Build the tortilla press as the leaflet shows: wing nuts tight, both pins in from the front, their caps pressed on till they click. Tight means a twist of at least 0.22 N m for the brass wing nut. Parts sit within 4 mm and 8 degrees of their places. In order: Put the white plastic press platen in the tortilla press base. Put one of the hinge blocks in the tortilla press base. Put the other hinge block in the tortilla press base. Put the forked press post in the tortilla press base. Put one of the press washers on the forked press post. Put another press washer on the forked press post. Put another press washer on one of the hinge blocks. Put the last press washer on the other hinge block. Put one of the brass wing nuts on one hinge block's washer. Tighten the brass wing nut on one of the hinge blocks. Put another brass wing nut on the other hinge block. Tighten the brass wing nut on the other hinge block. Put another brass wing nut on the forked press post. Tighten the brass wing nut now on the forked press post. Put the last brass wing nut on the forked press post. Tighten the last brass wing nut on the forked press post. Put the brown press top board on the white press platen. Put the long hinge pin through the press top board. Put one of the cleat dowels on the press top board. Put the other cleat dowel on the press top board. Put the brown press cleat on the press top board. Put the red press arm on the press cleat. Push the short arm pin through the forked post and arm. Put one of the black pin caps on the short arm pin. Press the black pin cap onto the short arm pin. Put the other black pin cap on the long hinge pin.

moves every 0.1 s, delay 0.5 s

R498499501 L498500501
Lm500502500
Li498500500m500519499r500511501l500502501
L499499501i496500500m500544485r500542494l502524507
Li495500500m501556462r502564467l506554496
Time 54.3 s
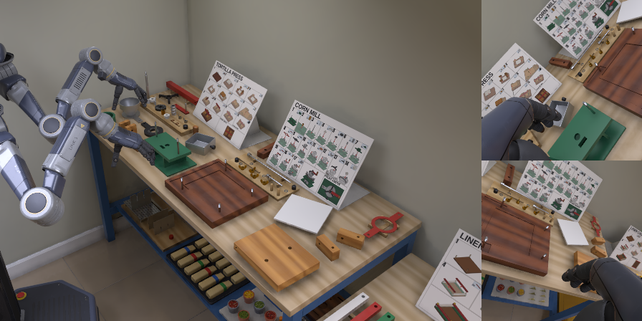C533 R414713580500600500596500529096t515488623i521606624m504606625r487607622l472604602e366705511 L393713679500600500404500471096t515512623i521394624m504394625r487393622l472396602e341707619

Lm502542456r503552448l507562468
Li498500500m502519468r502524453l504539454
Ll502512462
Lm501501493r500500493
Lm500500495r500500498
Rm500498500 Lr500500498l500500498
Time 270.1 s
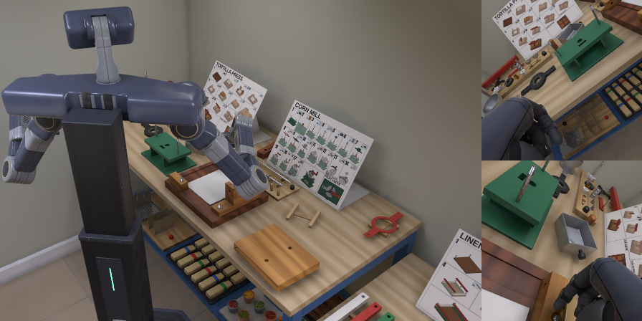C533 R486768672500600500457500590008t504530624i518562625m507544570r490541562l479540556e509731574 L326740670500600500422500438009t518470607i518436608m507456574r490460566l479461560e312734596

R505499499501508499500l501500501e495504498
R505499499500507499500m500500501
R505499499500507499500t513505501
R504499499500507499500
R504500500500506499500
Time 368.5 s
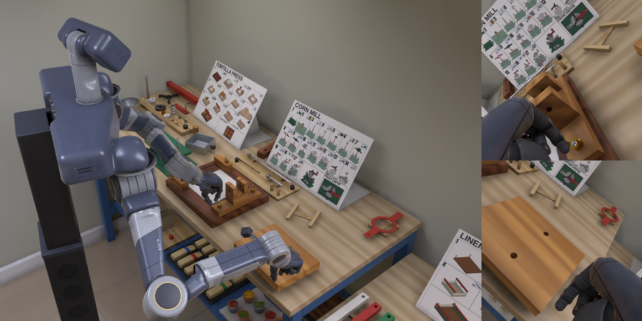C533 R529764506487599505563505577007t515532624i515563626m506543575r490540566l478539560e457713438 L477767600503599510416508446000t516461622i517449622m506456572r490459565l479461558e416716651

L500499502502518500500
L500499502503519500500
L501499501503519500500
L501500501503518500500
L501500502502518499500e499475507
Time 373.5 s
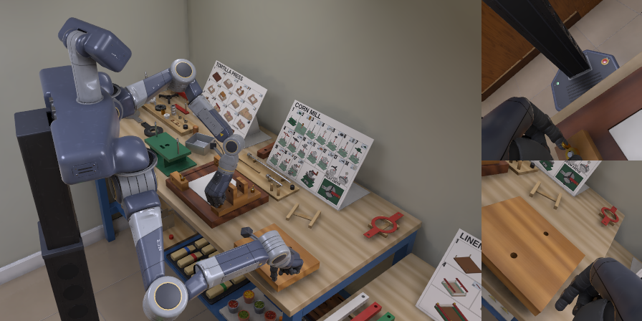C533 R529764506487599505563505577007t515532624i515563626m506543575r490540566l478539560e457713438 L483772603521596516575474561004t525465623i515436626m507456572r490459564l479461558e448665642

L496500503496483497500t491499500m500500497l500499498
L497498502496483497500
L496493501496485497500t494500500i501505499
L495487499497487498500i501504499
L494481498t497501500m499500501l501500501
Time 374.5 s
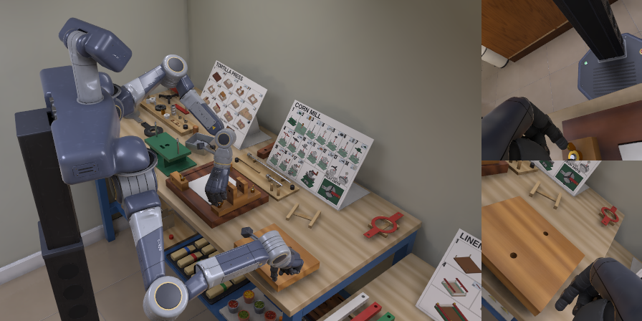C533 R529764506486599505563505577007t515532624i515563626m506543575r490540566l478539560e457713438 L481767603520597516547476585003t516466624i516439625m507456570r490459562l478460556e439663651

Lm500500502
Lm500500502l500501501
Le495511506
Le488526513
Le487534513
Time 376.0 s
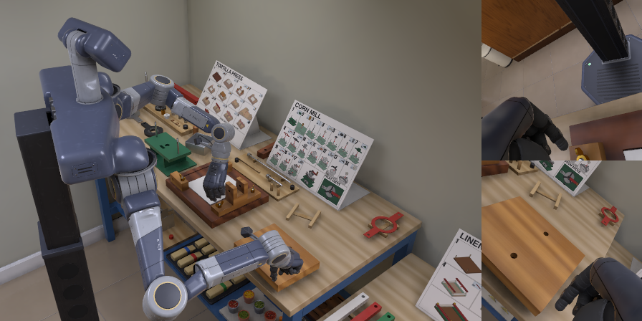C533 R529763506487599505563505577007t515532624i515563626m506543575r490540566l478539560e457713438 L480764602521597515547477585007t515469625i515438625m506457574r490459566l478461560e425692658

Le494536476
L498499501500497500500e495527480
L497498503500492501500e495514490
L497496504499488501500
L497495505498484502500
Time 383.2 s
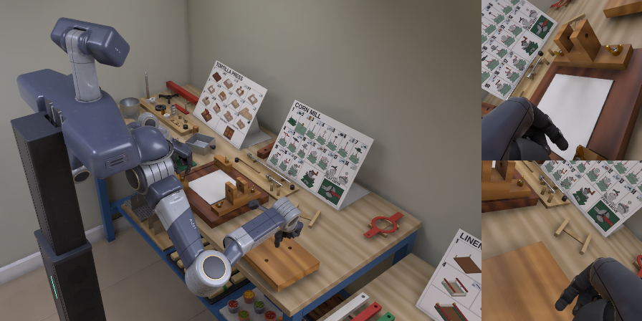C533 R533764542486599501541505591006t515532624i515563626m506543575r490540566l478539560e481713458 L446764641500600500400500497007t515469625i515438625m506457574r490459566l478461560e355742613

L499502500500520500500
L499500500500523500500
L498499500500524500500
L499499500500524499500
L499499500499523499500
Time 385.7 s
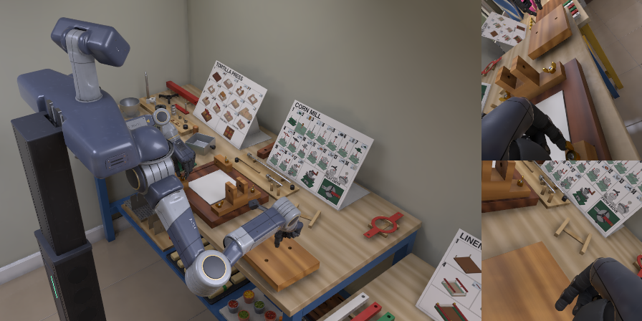C533 R533764542486599501541505591006t515532624i515563626m506543575r490540566l478539560e481713458 L446768641500600500419500559004t520467624i515439625m506456572r490460563l479461557e355732633

hold
Lt499506502i499493502
Lm500500502r500500502l500500502
R497497501500501500500t500495500i500504500 L500500500499499501500t500506500i499494500m500500502r499500502
R492491510501505501500t500487500i500512500 L507500506497495502500t500514500i499486500m500500502
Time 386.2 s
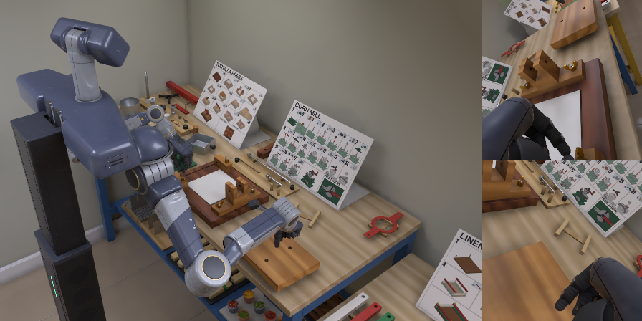C533 R532763542486599501541505591006t515532624i515563626m506543575r490540566l478539560e481713458 L445760640500600500411500546000t516462622i517446623m507456567r490460559l479461554e354732633

R485485520502509502500t500479500i500520500 L515500513494491503500t500522500i500478500m500500502r500500502
R479481529503513503500t500475500i500525500 L522500519491488503500t500526500i500474500l501501501
R474479535503516504500t500473500i500527499 L526500522490486503500t500527500i500474499r500500501
R472479538504517504500t500476499i500523498 L527500523489486503500t500521499i500481499
R471481538504517504500t500484498i500515498e510510518 L526500522489486502500t500514498i500487498
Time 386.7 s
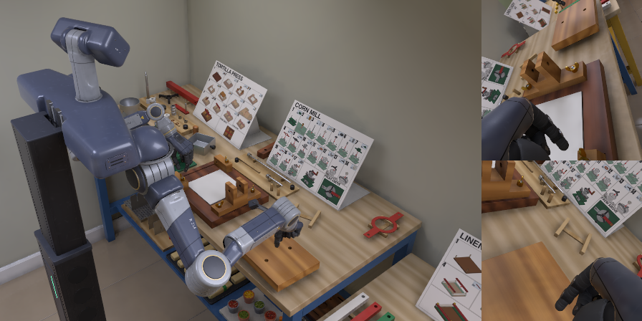C533 R532763543485599502543505590009t515529624i515564626m506543575r490540566l478539560e481713458 L446760641499600499411500545010t515471624i515435625m507456572r490460564l478460559e355731635

R471485538505518504500e510513524 L526501522489485502500
R470487539505518503500 L526501522489485501500
R469489540505517503500 L526502522488485500500
R470491540505517503500 L524502521489486500500t500501500
R470494540505517503500e507519546 L519502517492488500500
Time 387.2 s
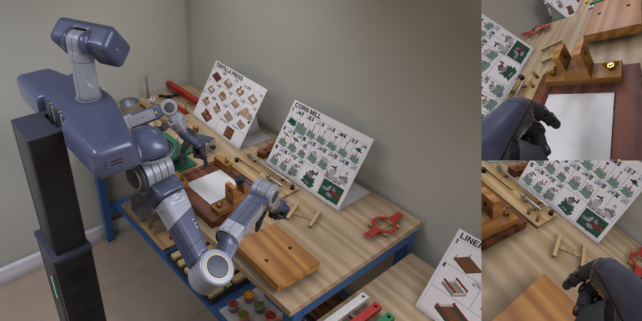C533 R520752561481597512565503576066t515492624i515602625m506543575r490540566l478539560e484717464 L459760651495598480403500522065t515508624i515398625m507457574r490460566l479461560e368726644

R469495540505517502500e506516550 L513502512494491499500
R468496540505518501500e505513555 L506500506
R468497540506518501500e501510556 L501499501
R468498540506517501500e499506557
R470500538506516500500e497502555 L499500498500500500500
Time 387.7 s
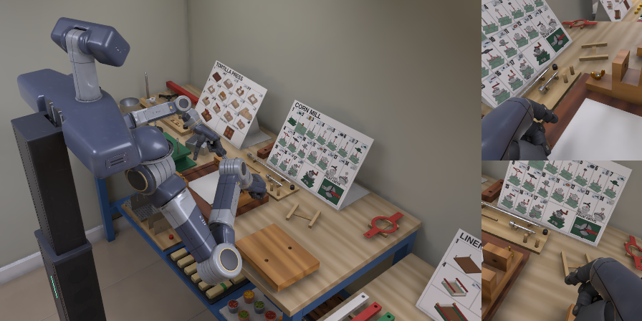C533 R504746584482595527586502551071t515488623i515604624m506543575r490540566l478539560e488728485 L474761662501591458400499496072t515512623i515395624m507457574r490460566l479461560e380722649

R476500531505513500500
R483499522503509500500
R491499510
R497500501501501500500
hold
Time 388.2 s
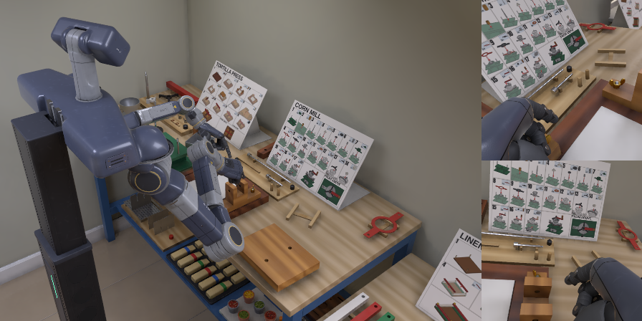C533 R487745607491591541598501521071t515488623i515604624m506543575r490540566l478539560e488732515 L477761665504589455401500490072t515512623i515395624m507457574r490460566l479461560e381722649

R499499498
R499499499
hold
B500500498
B501501492
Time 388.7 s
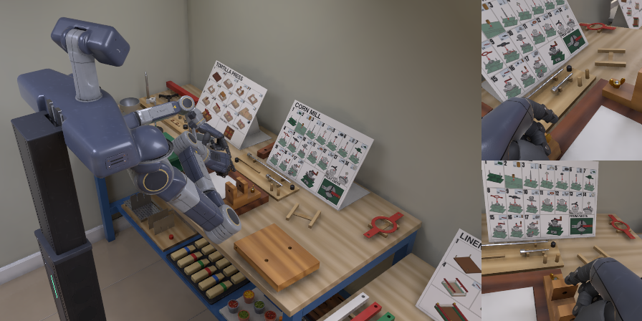C533 R482745615496589545600500509071t515488623i515604624m506543575r490540566l478539560e487732524 L477761665504589455401500490072t515512623i515395624m507457574r490460566l479461560e381722649

B502503482
B503505472
B504506464
B505507456
B506508448
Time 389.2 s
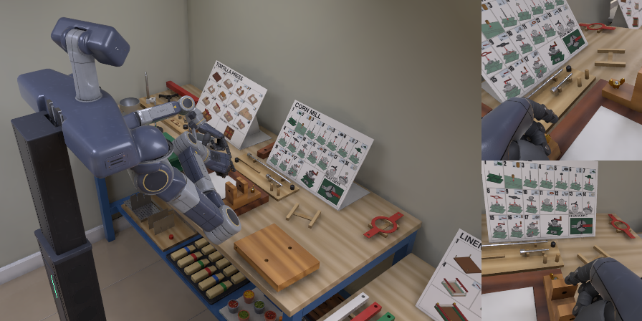C533 R482745614496589545600500509071t515488623i515604624m506543575r490540566l478539560e487732524 L478761664504589455400500491072t515512623i515395624m507457574r490460566l479461560e382722649

B507509441
B508509435
B508510430
B509511425
B509512422
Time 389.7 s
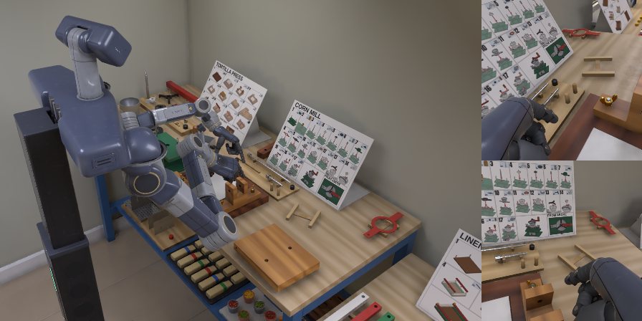C533 R492745605503589545600500494071t515488623i515604624m506543575r490540566l478539560e483732514 L495761655497589455400500506072t515512623i515395624m507457574r490460566l479461560e399722654

B509512420
B509512419
B510512419
B510512421
B509512424
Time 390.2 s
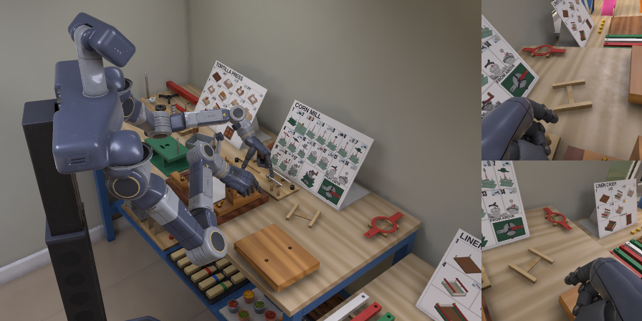C533 R507745583515589543595500467071t515488623i515604624m506543575r490540566l478539560e474732498 L524761630485589457405500532072t515512623i515395624m507457574r490460566l479461560e430722656

B508511427
B508510431
B507509436
B506509443
B506508450
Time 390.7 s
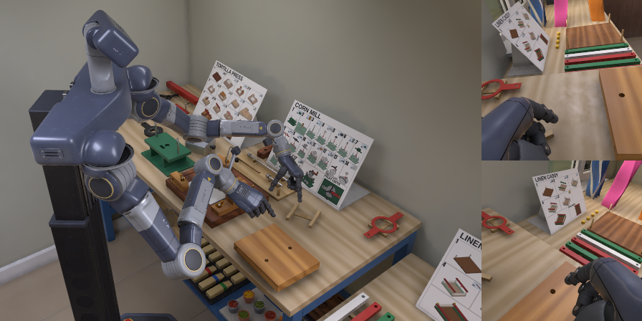C533 R516745555527589537580500441071t515488623i515604624m506543575r490540566l478539560e459732484 L546762595473589464419500559072t515512623i515395624m507457574r490460566l479461560e465722648

B505507458
L499499500 B504505467
B503504476
B502502485
B500501493
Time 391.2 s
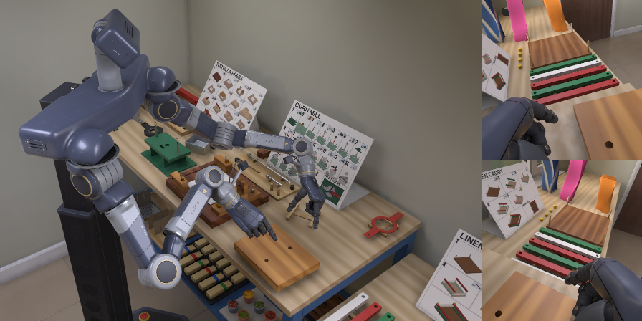C533 R517745533535589529564500424071t515488623i515604624m506543575r490540566l478539560e445732477 L555761565465589471435500576072t515512623i515395624m507457574r490460566l479461560e488722635

hold
hold
hold
hold
hold
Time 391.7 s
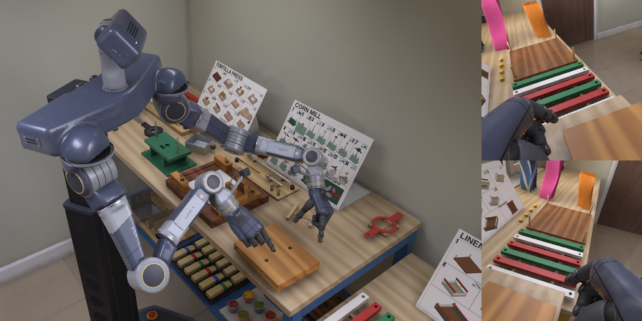C533 R516745525537589526558500419071t515488623i515604624m506543575r490540566l478539560e440732475 L557761554463589474442500581072t515512623i515395624m507457574r490460566l479461560e496722629

hold
hold
hold
R498510500 L499512501
R499522501 L499525502
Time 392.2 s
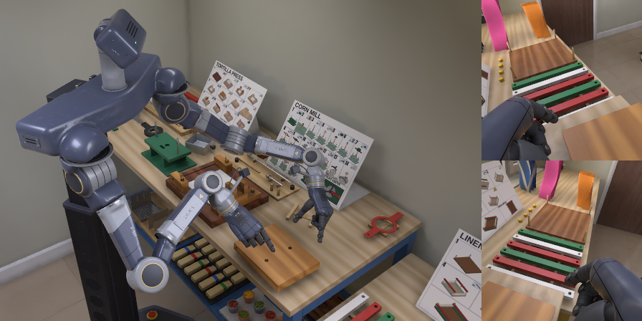C533 R516745525537589526558500419071t515488623i515604624m506543575r490540566l478539560e440732475 L557761554463589474442500581072t515512623i515395624m507457574r490460566l479461560e496722629

R499533500 L498528501
R499540500e481510501 L498524500
R498542500e481509501 L499514500
R498540500e483508502 L499504500
R498532500e488506502
R498522500
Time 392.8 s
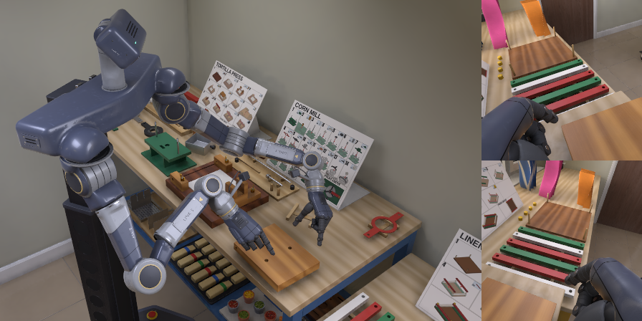C533 R516751525537589526558500419071t515488623i515604624m506543575r490540566l478539560e435735476 L557768555463589474442500581072t515512623i515395624m507457574r490460566l479461560e495724627

R499511499
R499503499
R499500500500499500500
hold
hold
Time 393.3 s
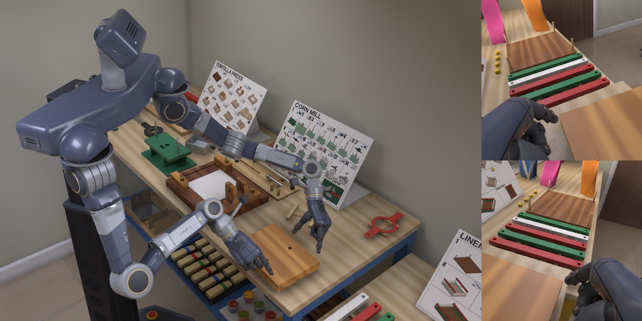C533 R516772525537589526558500419071t515488623i515604624m506543575r490540566l478539560e427739478 L557774555463589474442500581072t515512623i515395624m507457574r490460566l479461560e494725627

hold
hold
hold
L498499499
hold
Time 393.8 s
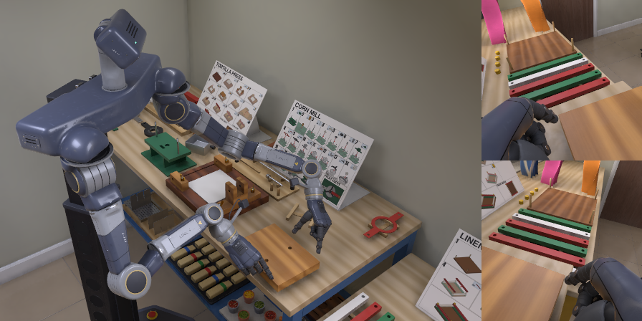C533 R516774525537589527559500419071t515488623i515604624m506543575r490540566l478539560e427739478 L557774555463589474442500581072t515512623i515395624m507457574r490460566l479461560e494725627

L499499499
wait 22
R498509499 L499509500
R498519499500501500500 L499519501
R499523500 L499524501499500499500
R499523500e497502502 L500523501
R499521500e498501501 L499521500
R499517499e499501502 L498516499
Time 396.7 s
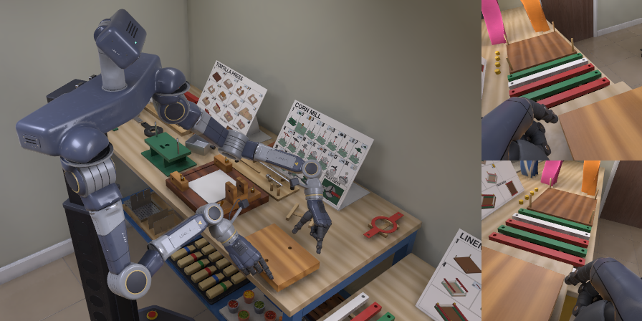C533 R516774525537589527559500419071t515488623i515604624m506543575r490540566l478539560e426740478 L557774554463589474442500581072t515512623i515395624m507457574r490460566l479461560e494725626

R500509501e502500502 L497509498
R502502502 L496502497500499500500
R504499504500503499500 L493499497501496500500
R505499505500506500500 L492498496501494500500
R506498505500507500500 L491498495500493500500
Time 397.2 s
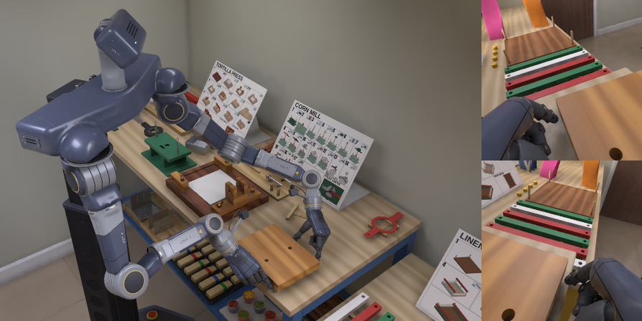C533 R516786525537589526558500419071t515488623i515604624m506543575r490540566l478539560e424741480 L557786555463589473442501581072t515512623i515395624m507457574r490460566l479461560e494727622

R507497506500507499500 L490499494499493500500t506500501
R505498506501505499500t510500501i501503499 L491499494t510500501
Rt516500502i502503499 L492500494t516500502i502499500
R503499503t519500502 L493501495500499501500t520499502
Rt522500502i503503499 Lt522499502i503499500
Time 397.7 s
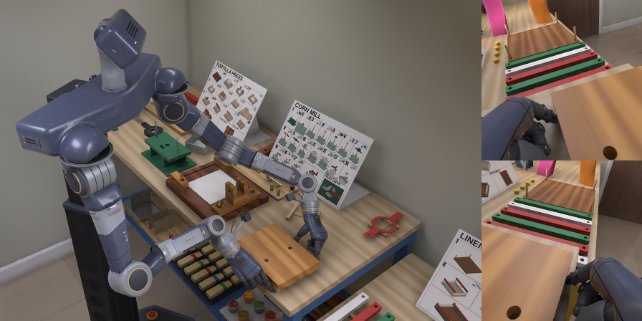C533 R518788527538589524554500416071t508488622i515604624m506543575r490540566l478539560e429740482 L555788553465589472437500578072t509512622i515395624m507457574r490460566l479461560e490730624

Rt524501502i503504499 Lt524499502i503500500
Rt524502503i503504499 Lt525500502i503500500
Rt525502503i503505499 Lt526499501i503500500
Rt527502502i503503499 Lt528499501
Rt531502502 Lt530498501i503500500
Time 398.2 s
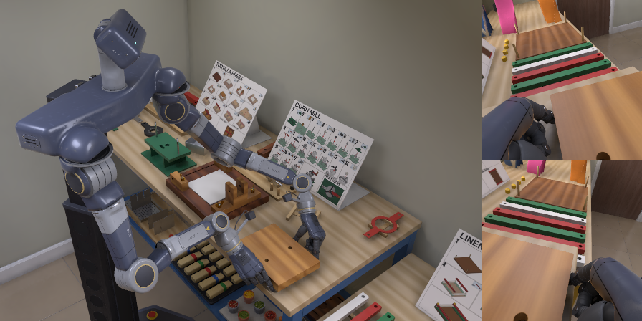C533 R519788527539589523550501413071t502488621i513604624m506543575r490540566l478539560e431740484 L555787553467590470433501575071t503512621i514394623m507457574r490460566l479461560e488731625

Ri503502500 Li503501501
Rt532503502 Lt528497501i503503501
Lt527497501i503505502
Rt531503502 Li502506502
R504495504t532504502 L490498492t526497501i502507502
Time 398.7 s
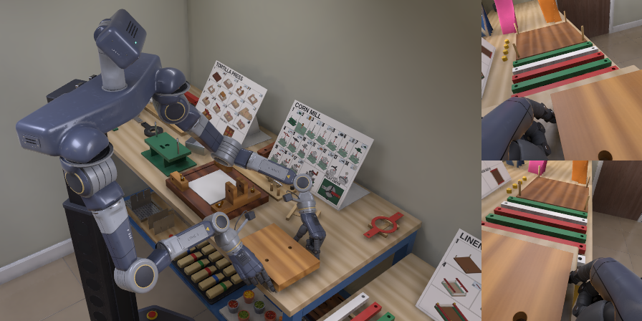C533 R519788527538590523550501414072t503488621i515606623m506543575r490540566l478539560e430740483 L555788554468590470434501575072t506513622i515395623m507457574r490460566l479461560e488731625

R504483505t533504501 L490486493i502508502
R505469506t534503501i502500500 L490472494t526497501i502507502
R505458508e521491500 L490462497t525497501i502507502
R506453510501503498500t534503500i501499501e526488501 L490458500t525497502i502507502
R507451512e530486504 L491456502499497502500t525498502i502507502
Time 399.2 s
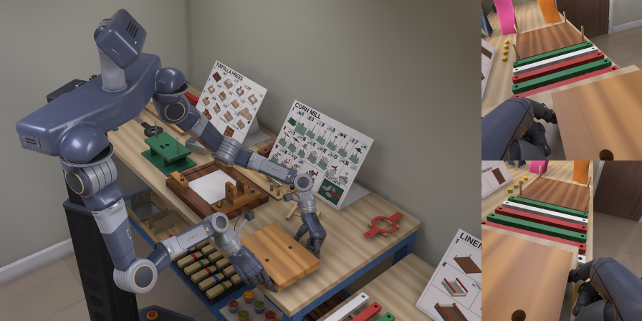C533 R519788527538590523551501414072t505489622i516607623m506543575r490540566l478539560e430740483 L555787554468590470434501575070t507512622i516397624m507457574r490460566l479461560e488731625

R508451514501503499500i500499501e532485507 L492456504
R509452517501502499500e534484510 L493457507t529499502i502506502
R509454519t532505500e536482513 L493458509t529500501
R510458524e537479519 L494461515500498502500t530501501
R511463530i500499500e536478525 L495466520t531501501i502504501
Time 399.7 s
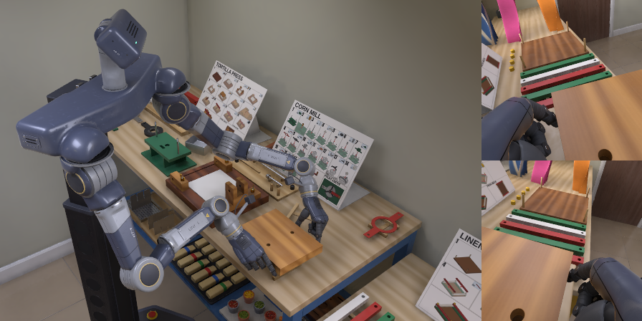C533 R520769530538590522552499414072t509488622i517607623m506543575r490540566l478539560e437737482 L556768557468590470433502574065t504510622i515402626m507457574r490460566l479461560e489727632

R512475532e531481527 L496478521499498502500t532501500i502503500
R511486529t532506500e524486525 L496490518t533501500i502501500
R509492518502504498500 L493496507t535501500i503500500
L491497496t535502499
L490498491i503500500
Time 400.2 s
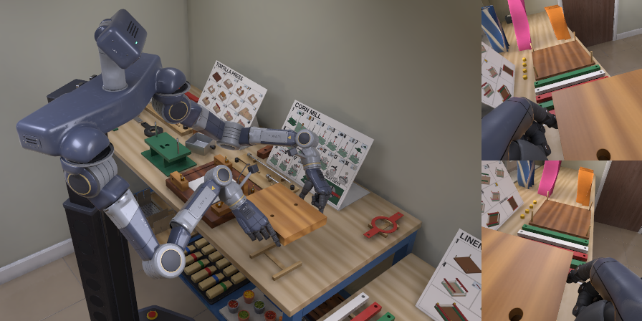C533 R522748541537590523553499415072t510487622i516606624m506543575r490540566l478539560e452728488 L558747568469590470432501574064t504509622i515404626m507457574r490460566l479461560e491720639

Rt533506500
Ri501498500 Lt535502498
Rt533507501i501497501 B496502500
Rt533507501i501496502 Lt534502498 B489506500
Rt533507501i501495502 B480512500
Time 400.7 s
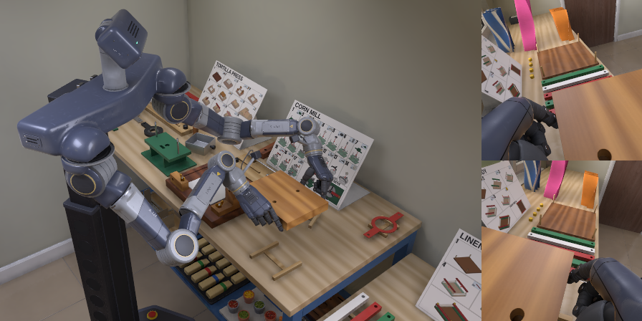C533 R524745548538590523554499416072t509488622i515605623m506543575r490540566l478539560e457726493 L560744575469590469432502574065t506510622i516404626m507457574r490460566l479461560e491719642

Ri501493502 Lt531500498 B471517500
R502493508501504498500 Li501500500 B463521500
R503494507t536503500i501496501 Lt529498498 B457524501
Ri502497501 Lt528498499 B452528501
Ri502496501 Lt528498499i502500501 B447530500
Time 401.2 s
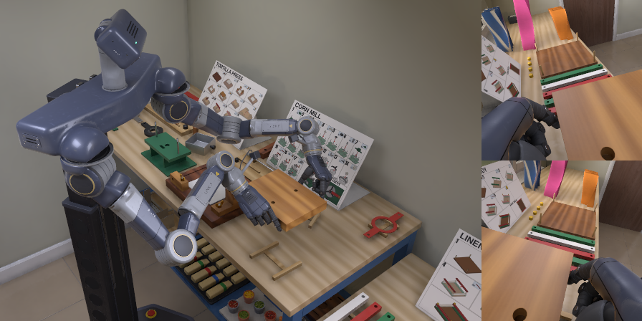C533 R522746551537590524554500416068t506490623i515603624m506543575r490540566l478539560e454726497 L558744579468590470433501574066t511512622i516404626m507457574r490460566l479461560e488719646

Rt535503499 Lt527498499i502501501 B444532500
Lt526498499 B442533501
Rt535503499 Lt525498499i502501500 B441534501
Ri503497501 Lt524498500i502500500 B442534500
Lt523498500 B444533500
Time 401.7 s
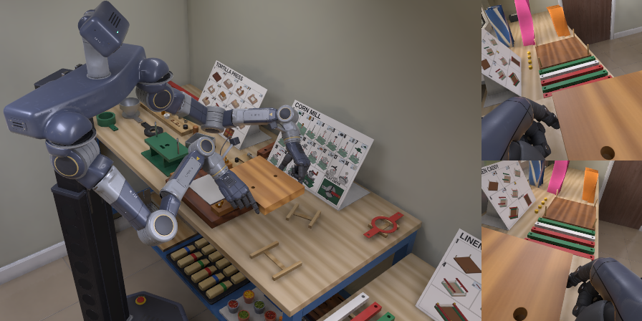C533 R503745574537590523554500416066t507490623i515599625m506543575r490540566l478539560e437726519 L539744602468590469433501574066t511512622i515404626m507457574r490460566l479461560e470719668

Rt531504499 Lt521499500 B447530500
B451527500
Rt530505500 Lt521499501 B457525500
Rt529505499 Lt520499501 B464521501
Rt528504499 Lt519499501i503501501 B471516501
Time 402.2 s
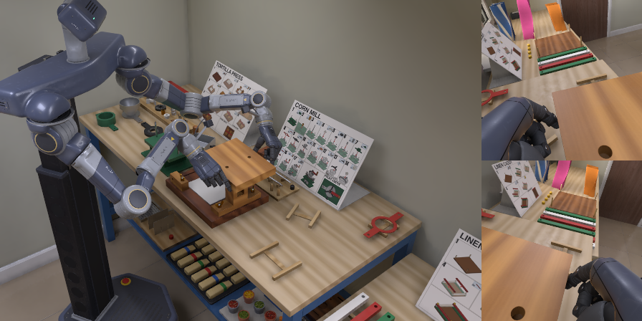C533 R481745603537590523554499416067t511488622i515596626m506543575r490540566l478539560e414726548 L517744631468590469432502573066t508511622i515403626m507457574r490460566l479461560e448719697

Rt527503499 Lt519500501i504501501 B479512500
Lt519500501i504502501 B488508500
Rt524503499
Rt522504500 Lt520502501
Rt521504500 Li505502501
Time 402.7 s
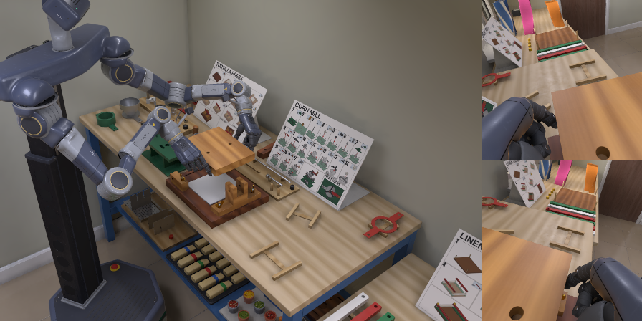C533 R465745624538590523554499416067t512488622i516596626m506543575r490540566l478539560e399726568 L501744651468590469431501573064t504508622i514402626m507457574r490460566l479461560e432719717

Rt520504500 Lt520502502
Rt520504501
Rt520503501
Rt517503501i502499500 Lt521502501
Lt522502501i505502501
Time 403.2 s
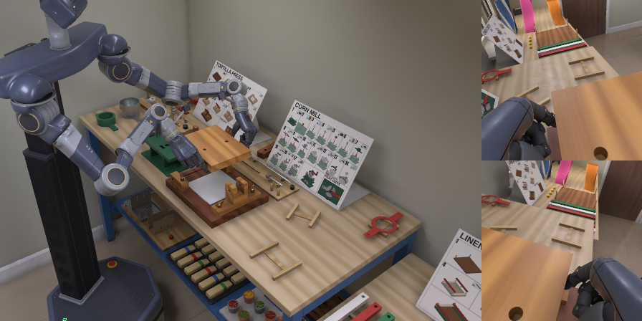C533 R464745626538590523553499415067t511487622i516596626m506543575r490540566l478539560e397726571 L499744653468590469431501572063t502507622i514401626m507457574r490460566l479461560e430719719

Rt517503501
Rt515502501i503498501 Lt522502501
Rt515501501 Lt522502500i503502500
Rt515500501i504496502 Lt522502500i503501500
Rt515500501i504495502
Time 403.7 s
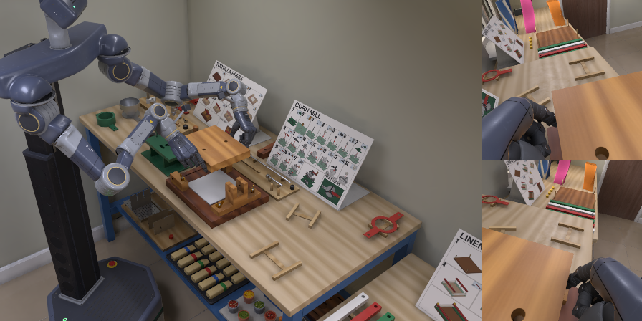C533 R463745626538590523553499415066t507489622i515597625m506543575r490540566l478539560e397726572 L499744654469590468431501572063t503507622i516401626m507457574r490460566l479461560e429719720

Lt521501501
Lt520500501i502501501
Ri504495501 Lt520500501i502502501
Rt517500502 Lt515500501
R503497504i505495501 L492501493t517500501i502503501
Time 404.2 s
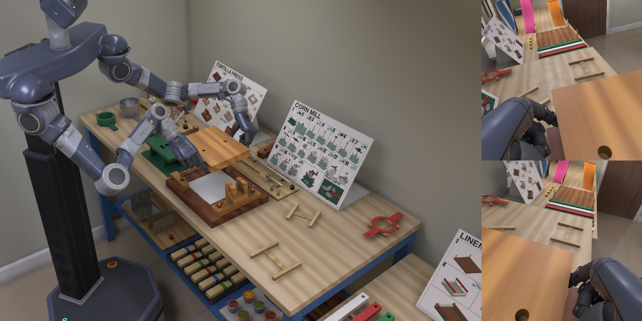C533 R464745626538590523552500415064t503492622i514598626m506543575r490540566l478539560e397726572 L498744654469590468431502572064t508508622i517402625m507457574r490460566l479461560e429719720

R502509505502501499500t518500502 L492512494i501502501
R502523505t519499502 L492526494501500502500
R502533504502501500500t520499502 L492537494502500503500
R503537504t520499501i504494502e491509501 L492541493t519499501i502502500
R502534504502500500500t521500501e493506501 L492537492502499502500i502501500
R502525503i504494502 L492528492i502499500
R503511504502501499500t523500502 L492515492i502499500
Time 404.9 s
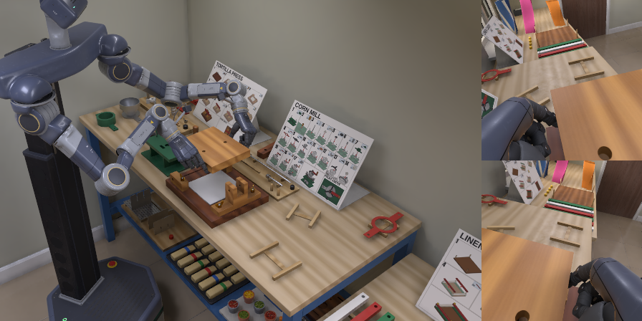C533 R464749627538590523551501414063t502493622i515598625m506543575r490540566l478539560e395728572 L498748654468589468431501572066t506510622i515402626m507457574r490460566l479461560e428721719

Rt521500502
R503495504t521500502i503494501 L492500493
R503495504t521500501 Li502500500
Ri502496501
hold
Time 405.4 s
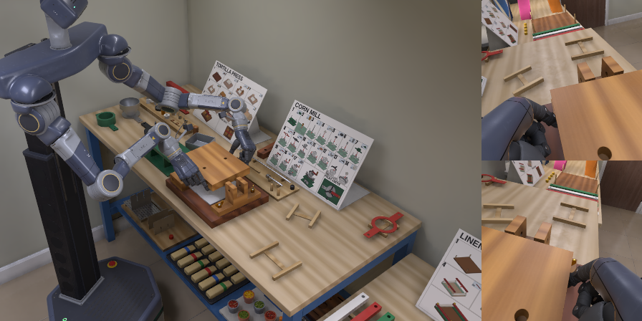C533 R463767627536590524552502414063t504493622i516598626m506543575r490540566l478539560e390732572 L498765654466590471431498573064t506508622i515401626m507457574r490460566l479461560e426725716

hold
Rt520499501
Li503501501
Ri502496501 Lt520501501i503502501
Rt521499501
Ri502497501
hold
Lt521500501i502501500
Ri502497501
Rt522499501i502498500
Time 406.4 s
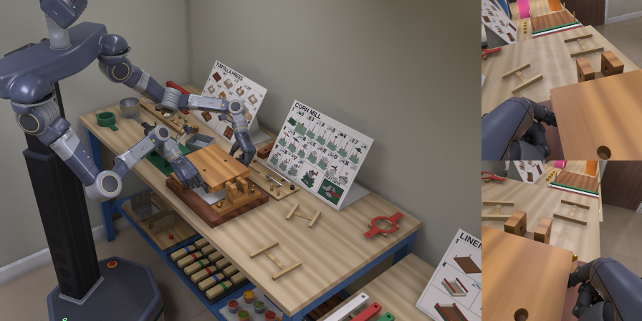C533 R463768627536590525552503415063t504492622i516598626m506543575r490540566l478539560e389732572 L498767654466590471431498573065t506509622i516401626m507457574r490460566l479461560e426725716

hold
Ri502499500 Li502501501
Li502502501
Rt523498501i502498501
Li502503501
Ri502497501
Rt524499501 Lt522501501
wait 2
R501504501499501499500t525499501 L489513490497499502500i502501500
R499513498496501500500 L487526488494499503500t522499501
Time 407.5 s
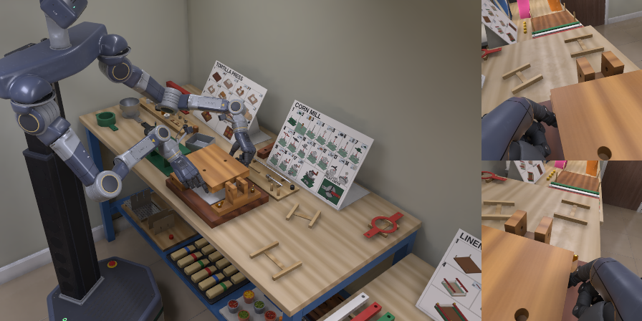C533 R463768627536590525552503415064t504491622i515597626m506543575r490540566l478539560e389732572 L498767654466590471431498573065t506509622i516402626m507457574r490460566l479461560e426725716

R501518499t525500501 L488528488i502500500
R503517502 L491523491
R504509503t526500500 L492513492
Ri502499500 Lt523500501i502501501
L491500492i502502501
Rt523500500 L491500492
R504495503t524500501 Li502502500
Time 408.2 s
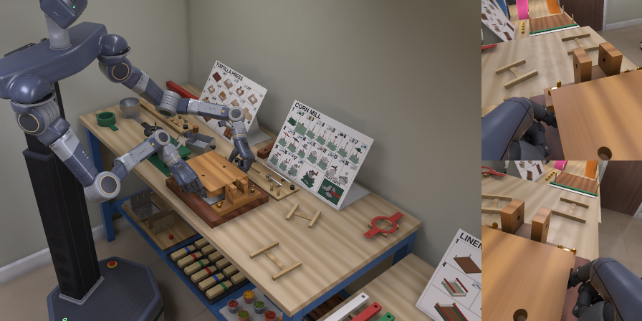C533 R462775625535592521553499415064t505491622i515597626m506543575r490540566l478539560e387734572 L497776653465587467432500573065t506509622i515402626m507457574r490460566l479461560e425728712

Li502501500
Ri502498501
Rt523500500
Rt522500500i502497501
R504497503502502498500 L492501492500498500500
